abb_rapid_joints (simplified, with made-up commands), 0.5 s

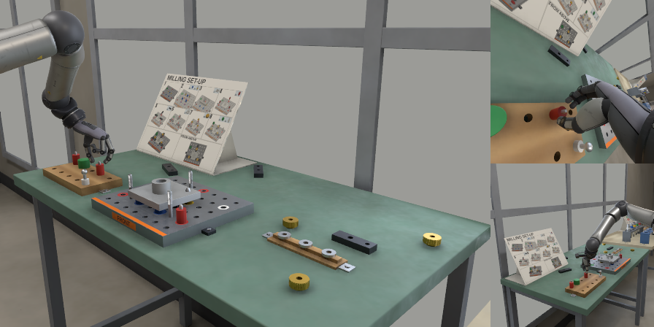R joints 114 26 45 106 75 79 -41, 499 -136 68, 0 0 -100, 50 -86 0, 27, tips 12 20 105, 20 59 105, 5 59 106, -8 34 56. Torso joints 756. Base. Camera -369 -1129 421, 83 49 -28, 51 -86 0
MoveAbsJ [113.7,26.0,44.9,105.7,75.0,78.6,-41.3], v10, fine, tool0;
g_MoveTo 26.6;
Set_thumb [12.4,19.9,104.7];
Set_index [20.0,59.3,105.2];
Set_middle [5.2,58.8,105.5];
Set_ring [-8.5,33.8,55.6];
Set_torso [755.6];
Set_base [0.0,0.0,0.0];

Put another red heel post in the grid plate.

MoveAbsJ [110.8,24.6,43.8,104.3,73.1,77.0,-39.2], v50, fine, tool0;
g_MoveTo 22.1;
Set_thumb [13.0,23.6,104.7];
Set_index [20.0,55.4,105.2];
Set_middle [5.2,55.2,105.5];
Set_ring [-8.5,33.9,55.1];
Set_base [0.0,0.1,0.0];
